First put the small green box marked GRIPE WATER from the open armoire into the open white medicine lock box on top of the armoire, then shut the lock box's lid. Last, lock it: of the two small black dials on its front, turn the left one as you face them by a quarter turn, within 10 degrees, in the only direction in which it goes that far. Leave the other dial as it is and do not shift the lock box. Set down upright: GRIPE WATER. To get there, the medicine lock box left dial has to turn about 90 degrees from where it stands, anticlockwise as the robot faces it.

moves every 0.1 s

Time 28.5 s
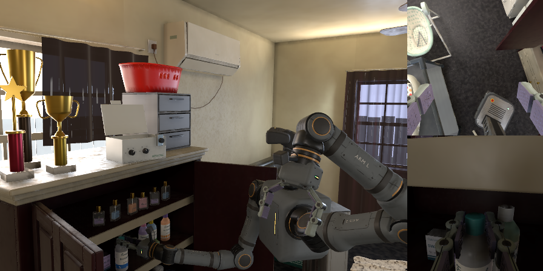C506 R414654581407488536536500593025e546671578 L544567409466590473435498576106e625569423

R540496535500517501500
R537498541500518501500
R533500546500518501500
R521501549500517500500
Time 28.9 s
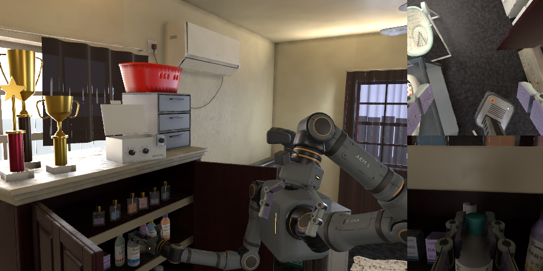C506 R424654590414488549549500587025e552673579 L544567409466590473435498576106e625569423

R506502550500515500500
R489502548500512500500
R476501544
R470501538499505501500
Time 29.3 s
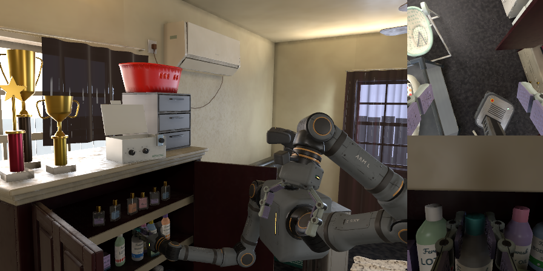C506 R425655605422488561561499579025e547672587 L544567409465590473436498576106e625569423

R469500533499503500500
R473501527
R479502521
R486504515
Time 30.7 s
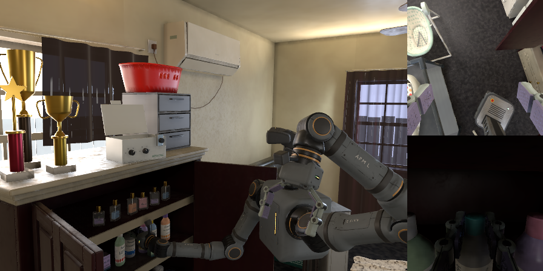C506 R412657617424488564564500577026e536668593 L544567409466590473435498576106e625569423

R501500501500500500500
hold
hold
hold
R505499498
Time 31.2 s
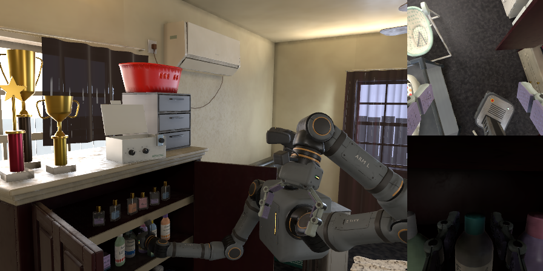C506 R412657617424488564564500577044e536668593 L544567409466590473435498576106e625569423

R510499494
R518499487
R526499481499500499504
R535501480494502496500
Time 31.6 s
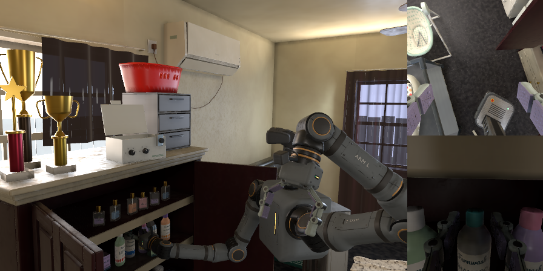C506 R416657613424488563564500577044e540670591 L544567409466590473435498576106e625569423

R540503484489504493512
R539505492485505489500
R534506500482506486507
R528507506481506484500
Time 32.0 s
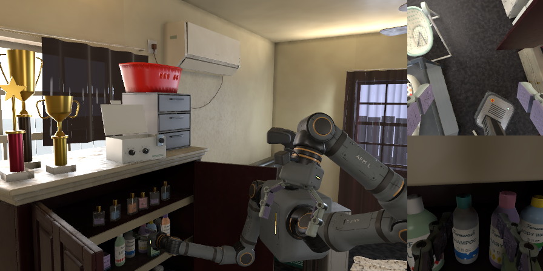C506 R429659610427507568568504573063e548672587 L544567409466590473435498576106e625569423

R524508509480505483509
R522509510481505482500
R521509510481504482506
R521508509481504481500
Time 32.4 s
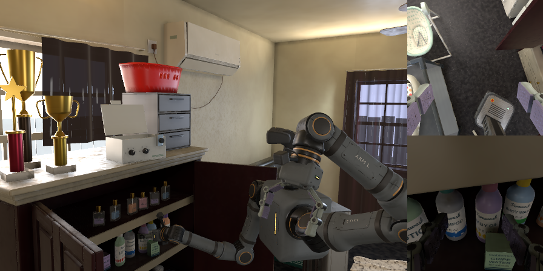C506 R435662613433532567572505569074e548672590 L544567409466590473435498576106e625569423

R521508509481503481500
R521508509482502480500
R520510509482501480500
R517513509484501480500
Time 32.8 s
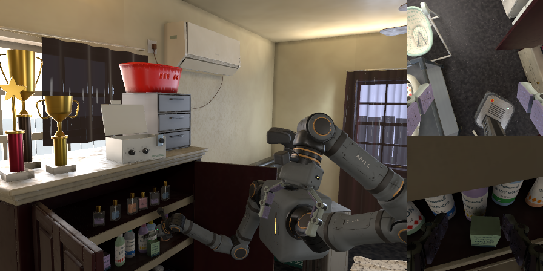C506 R440664614442554561574503567074e543670599 L544567409466590473436498576106e625569423

R514516510485501482500
R508519511488501486500
R503520511491500490500
R498521511
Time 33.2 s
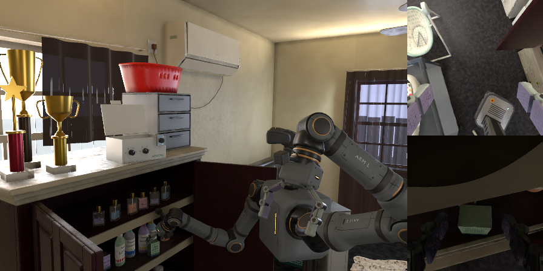C506 R443670618453571553575500566074e540666608 L544567409466590473436498576106e625569423

R495520511
R494518510
R495515509
R497509506
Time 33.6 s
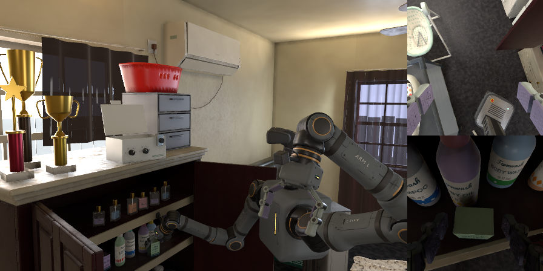C506 R441675620454572552575500566074e540665611 L544567409466590473436498576106e625569423

hold
hold
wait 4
R500499500
hold
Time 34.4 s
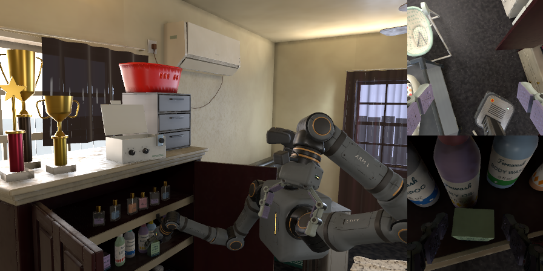C506 R441677621454572552575500567074e540665611 L544567409466590473435498576106e625569423

hold
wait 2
R501499501500500500466
hold
hold
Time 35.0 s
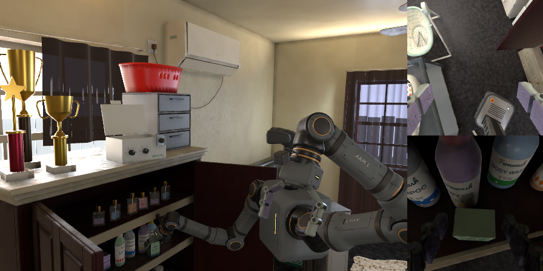C506 R440677621454572552575500567074e540665611 L544567409466590473435498576106e625569423

hold
hold
hold
hold
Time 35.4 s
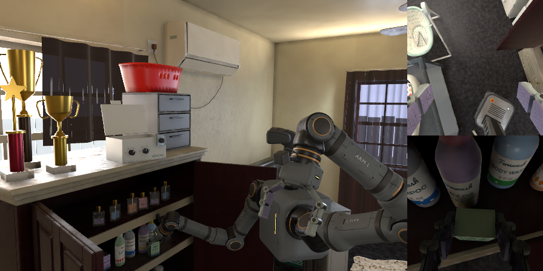C506 R440677621454572552575500567049e540665611 L544567409466590473435498576106e625569423

hold
R502498500
R502495499
R505488496499499500500
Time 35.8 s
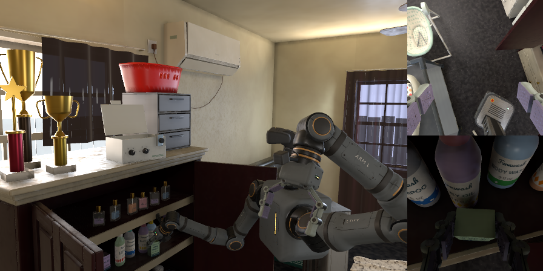C506 R441676621454572552575500567048e540665611 L544567409466590473436498576106e625569423

R507479490499497500500
R511470482499493499500
R513462472498487499500
R514457465497482498500
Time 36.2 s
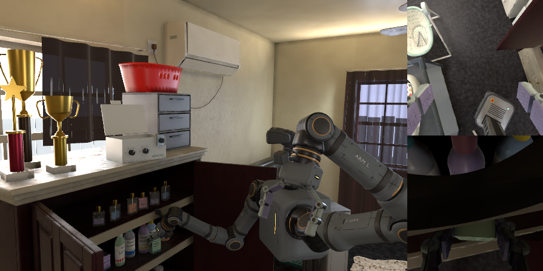C506 R443669616451573548571500571048e539665611 L544567409466590473435498576106e625569423

R513455460497478498500
R511454459497476498500
R509455458496474499500
R508455459496474500500
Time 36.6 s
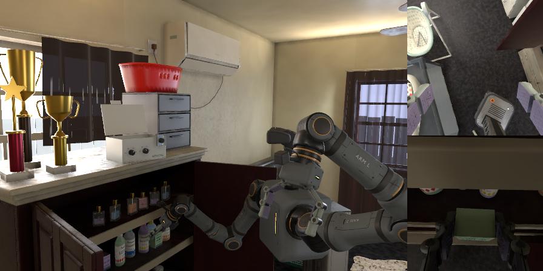C506 R446656604443575534552501585048e537664610 L544567409466590473435498576106e625569423

R506454460497473501500
R505452462497473503500
R503451463498473504500
R502449464498474506500
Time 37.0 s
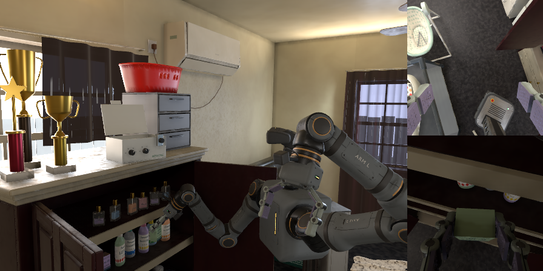C506 R448642592435575515528505596048e531661610 L544567409466590473435498576106e625569423

R500448464498474507500
R500446465498475508500
R500444465498475509500
R500441465498475510500
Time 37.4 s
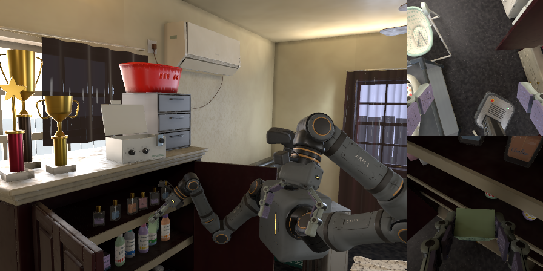C506 R448629583429571498505507600048e523656610 L544567409466590473435498576106e625569423

R501438465498475511500
R501435464497475512500
R502431465497476512500
R502429465496478513500
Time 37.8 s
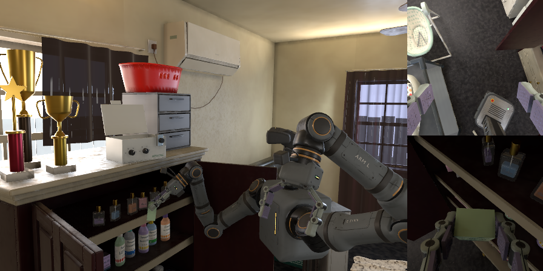C506 R448608571425561476476508597048e514648607 L544567409466590473435498576106e625569423

R503427467496480513500
R503426469495483514500
R503424472495486514500
R502423476495489514500
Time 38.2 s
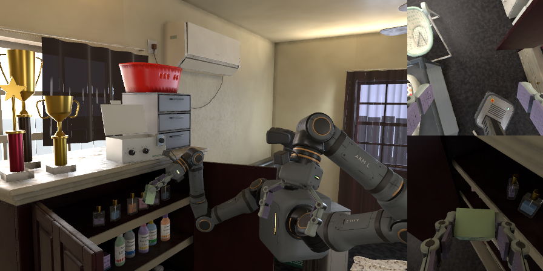C506 R448590562424552461459508591048e504637600 L544567409466590473435498576106e625569423

R500422481496492515500
R498421486497497515500
R495421492497501515500
R493423496498504514500
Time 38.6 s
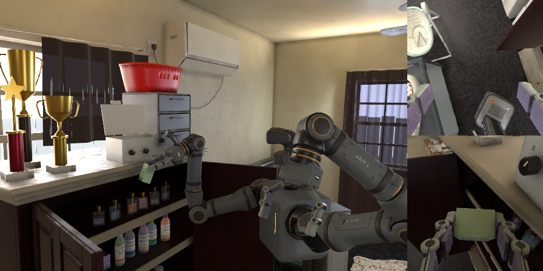C506 R447564555420537453451504587048e497623590 L544567409466590473435498576106e625569423

R492426501498506513500
R493436503498506511500
R496449504
R498466504
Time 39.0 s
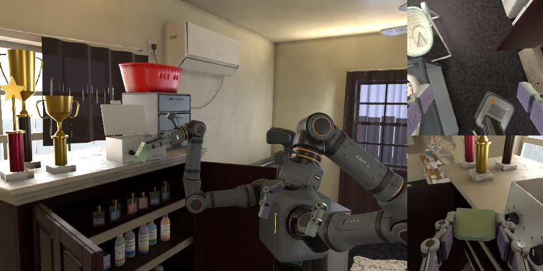C506 R445544555414528456455501589048e494609583 L544567409466590473435498576106e625569423

R500480503
R501491503500501501500
R501496502
hold
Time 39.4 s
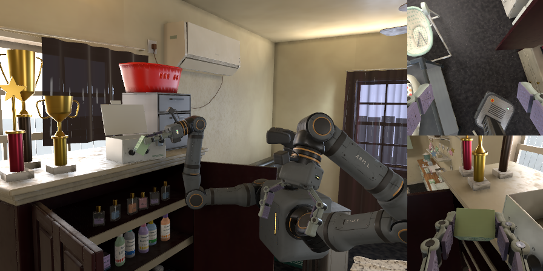C506 R444539555413526457456500590048e494605582 L544567409466590473435498576106e625569423

hold
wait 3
R502499503
hold
hold
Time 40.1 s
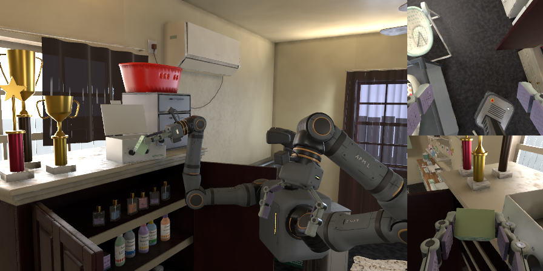C506 R444539555413526457456500590048e494605582 L544567409466590473435498576106e625569423

R502499503
hold
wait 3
R501494502e500496500 L502494501e500494500
R501486502e500488500 L502485501e500486500
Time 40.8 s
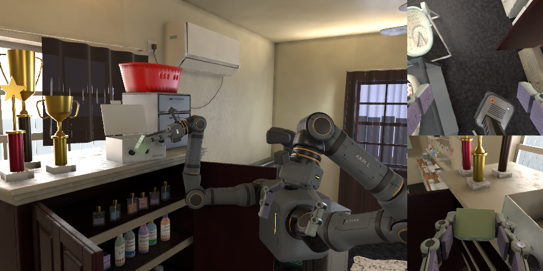C506 R445539556413526457456500590048e494605582 L544567409466590473436498576106e625569423

R501476502e500478499 L502475502e501474502
R502469502e500471499 L502468502e501466504
R502466502e500468499 L501466502e501464504
R502469502e500471499 L501469502e499470499
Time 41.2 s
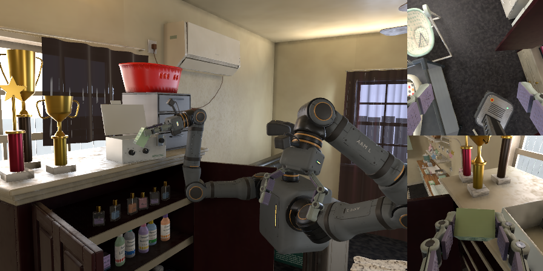C506 R445530556413526457456500590048e494597582 L544558409466590473435498576106e625561424

R502477502e500479500 L501477502e497479496
R501487501
hold
hold
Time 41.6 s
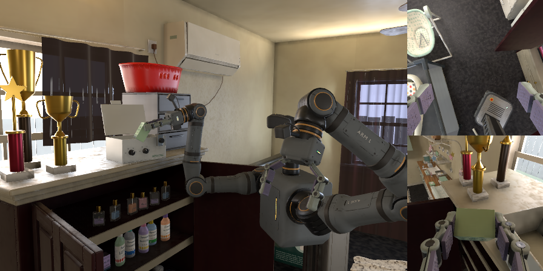C506 R444526556413526457456500590048e494592582 L544554409466590473435498576106e625556423

hold
hold
hold
R498496506500502499500
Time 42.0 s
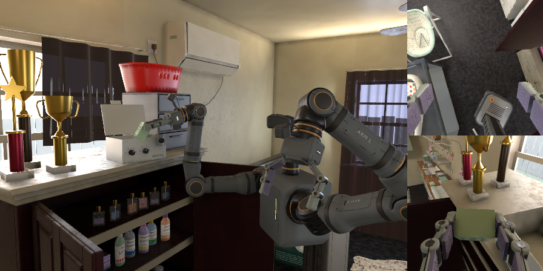C506 R445525556413526457456500590048e494591582 L544554409466590473435498576106e625556423

R492492509500506496500
R483487515500511493500
R475483521500516490500
R472481526500520489500
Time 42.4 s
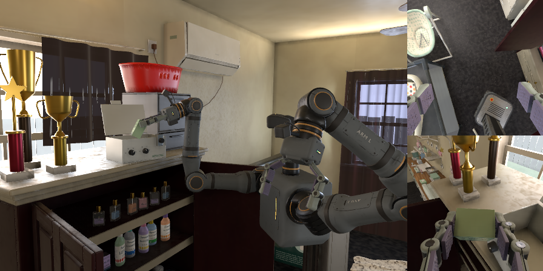C506 R439522559412533467466503594048e494585580 L544554409466590473435498576106e625556423

R471482529500522488500
R474485530501523488500
R477490531501524488500
R481495531501524488500
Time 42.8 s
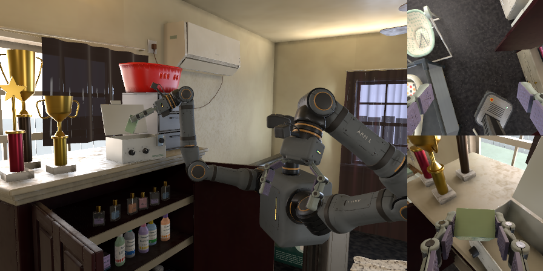C506 R430518568412545487488505599048e495573577 L544554409466590473435498576106e625556423

R484500531501524488500
R487504530501524488500
R489508529501524488500
R491511527500524488500
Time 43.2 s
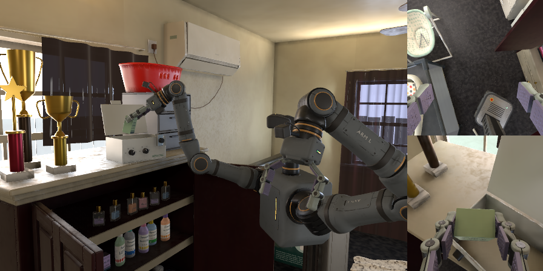C506 R425519576418556509513504599048e497565576 L544554409466590473435498576106e625556423

R492514525500525488500
R494517524499525489500
R494521522498525490500
R495524521498525490500
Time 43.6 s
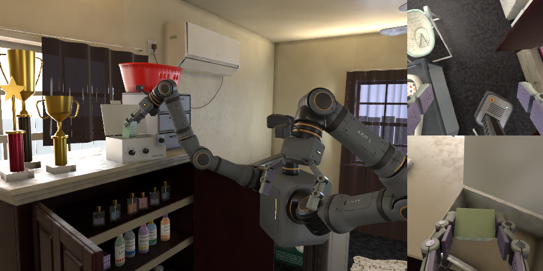C506 R423525582430566527538502592048e500560574 L544554409466590473435498576106e625556423

R495527519497525491500
R495531519497525492500
R493535519497525494500
R491540520499522497500
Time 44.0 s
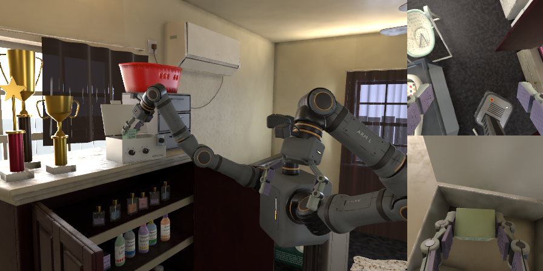C506 R420534587445572542561501579048e501557574 L544554409466590473435498576106e625556423

R489542520500518499500
R491538515501512500500
R494530511
R498520506
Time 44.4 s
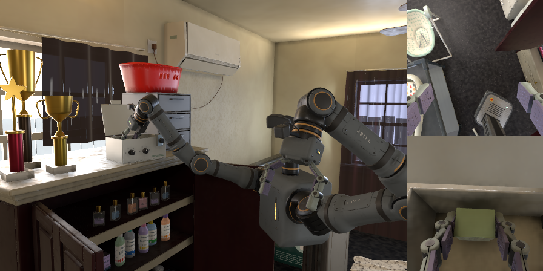C506 R417546591451572549571500571048e498565574 L544554409466590473435498576106e625556423

R501513503
hold
R503503501500500500518
hold
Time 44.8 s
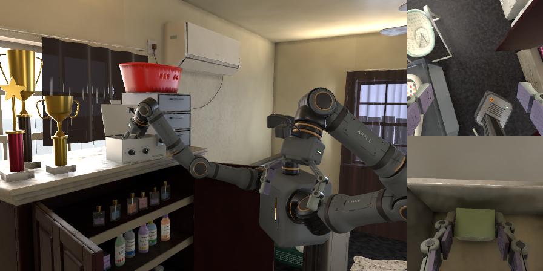C506 R417548592451572549571500570048e497569574 L544554409466590473435498576106e625556423

hold
R501500502
hold
hold
hold
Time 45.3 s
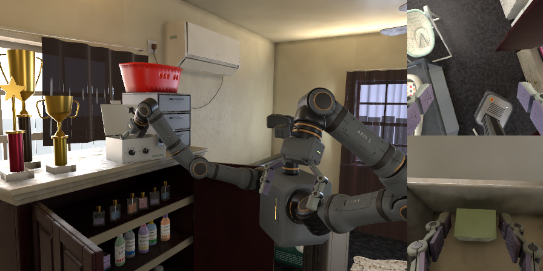C506 R417548592451572549571500570066e497569574 L544554409466590473435498576106e625556423

hold
R502496502
R502492502
R502484502500500501500
R503477502501500503500
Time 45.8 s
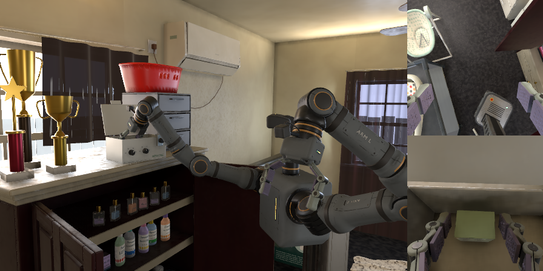C506 R417546592451572549571500570066e497567574 L544554409466590473435498576106e625556423

R506472502502500504500
R508470503503501505500
R509473503503501505500
R509479504502501504500
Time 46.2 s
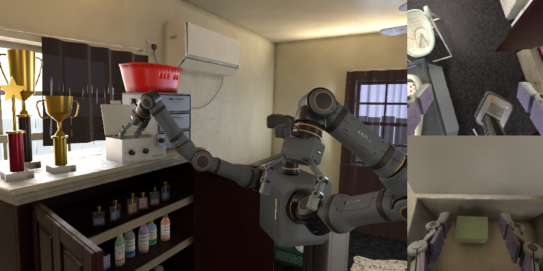C506 R419537592448568552572502570066e499561573 L544554409466590473435498576106e625556423

R507486503
R504492503501500502500
hold
hold
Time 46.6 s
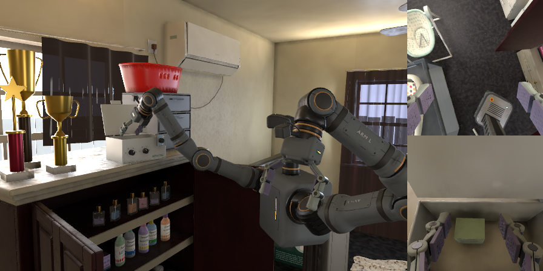C506 R420535592447567552572502570066e499561573 L544554409466590473435498576106e625556423

hold
R502500502
hold
hold
R507496505501502501500
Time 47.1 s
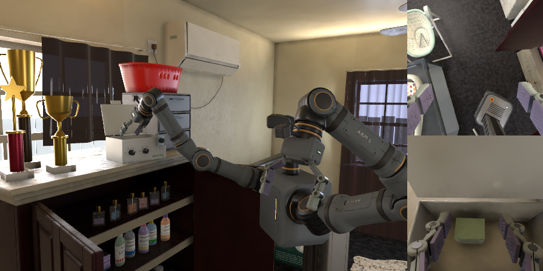C506 R420535592447566552572502570066e499561573 L544554409466590473435498576106e625556423

R513490510502504504509
R522481517504506508500
R530474525506508512517
R532470529509508516500
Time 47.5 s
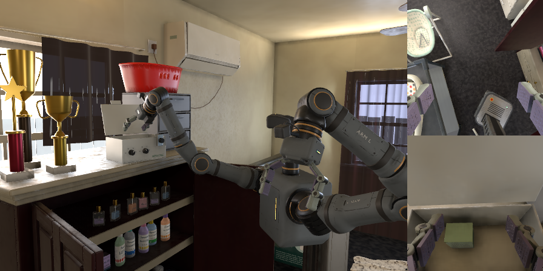C506 R424531596445561557574505567083e498564573 L544554409466590473436498576106e625556423

R530468532511507519507
R524468533512505520500
R518469534512502521500
R510471535512498520500
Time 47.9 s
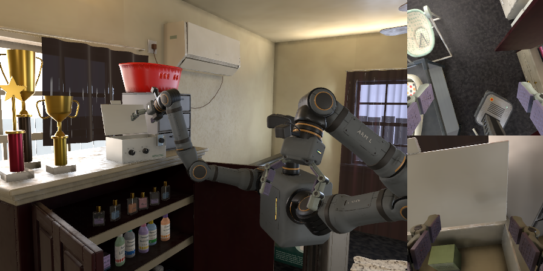C506 R432520606436540566575514564090e496572573 L544554409466590473436498576106e625556423

R503474535512494519500
R496477535511489517500
R491481533511485515500
R486485530509481513500
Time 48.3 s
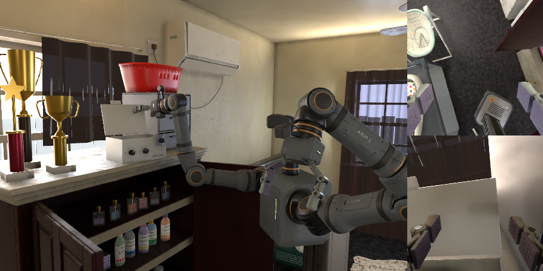C506 R430514615424521561565519574090e494579581 L544554409466590473436498576106e625556423

R483488525508479511500
R482490519506478509500
R482491514505477508500
R484492509504477507500
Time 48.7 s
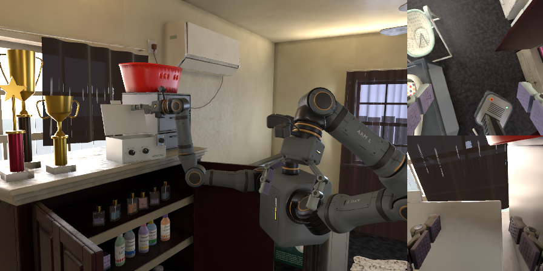C506 R425511621412510547548519586090e494584594 L544554409465590473436498576106e625556423

R486493506503477506500
R489493504503479506500
R492494503502481505500
R495495500502486504500
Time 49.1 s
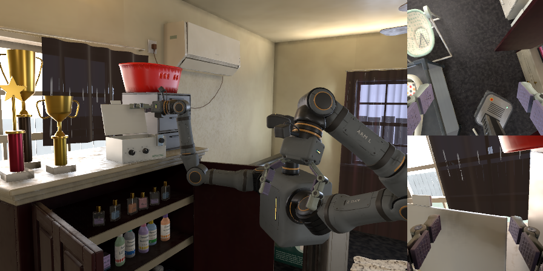C506 R420509622403503524525518595090e495585606 L544554409466590473436498576106e625556423

R497497497501491502500
R499497496
hold
hold
